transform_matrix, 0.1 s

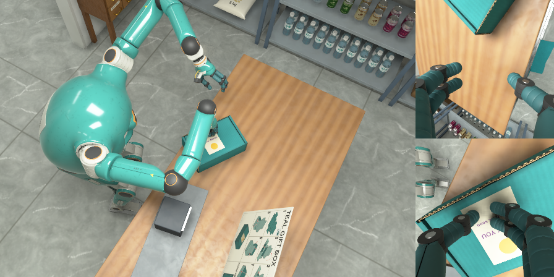R 484 -16 94, 0 9 -100, 99 14 1, 13, tips 0 -16 146, 12 15 146, -12 14 146. L 515 164 181, 49 -19 -85, -79 31 -53, 60, tips 0 39 145, 12 -37 147, -12 -38 146. Base. Camera 495 -780 1572, 0 45 -89, 100 8 4
right matrix: -0.146 0.989 0.001 0.484 0.986 0.145 0.085 -0.016 0.084 0.013 -0.996 0.094; gripper: 0.013; thumb: 0.000 -0.016 0.146; index: 0.012 0.015 0.146; middle: -0.012 0.014 0.146
left matrix: -0.363 -0.790 0.494 0.515 -0.932 0.308 -0.192 0.164 -0.001 -0.530 -0.848 0.181; gripper: 0.060; thumb: 0.000 0.039 0.145; index: 0.012 -0.037 0.147; middle: -0.012 -0.038 0.146
base: 0.000 0.000 0.000

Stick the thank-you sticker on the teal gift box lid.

right matrix: -0.146 0.989 -0.008 0.484 0.985 0.146 0.087 -0.016 0.087 0.005 -0.996 0.089; gripper: 0.016; index: 0.012 0.016 0.147; middle: -0.012 0.017 0.149
left matrix: -0.363 -0.791 0.492 0.515 -0.932 0.309 -0.191 0.164 -0.001 -0.528 -0.849 0.181; index: 0.012 -0.038 0.147; middle: -0.012 -0.039 0.146
